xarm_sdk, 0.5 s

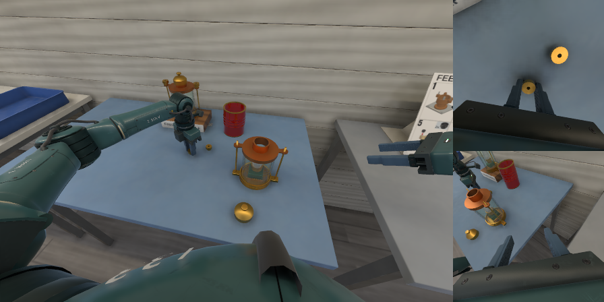R 485 -298 193, 49 58 -65, 76 -65 0, 63. L 555 271 18, -1 0 -100, -53 -85 1, 25. Base. Head 13 44. Camera 109 18 488, 70 16 -70, 22 -98 0
right.set_servo_cartesian([485.0, -298.2, 193.4, 179.8, -49.7, 49.9])
right.set_gripper_position(488)
left.set_servo_cartesian([555.4, 271.3, 18.0, 179.7, 0.3, -32.1])
left.set_gripper_position(193)
base.move(0.0, 0.0, 0.0)
head.move(12.8, 44.0)

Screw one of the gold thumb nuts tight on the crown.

left.set_servo_cartesian([551.4, 246.5, 68.4, 179.6, 0.3, -27.0])
left.set_gripper_position(132)
base.move(0.1, 0.0, 0.0)
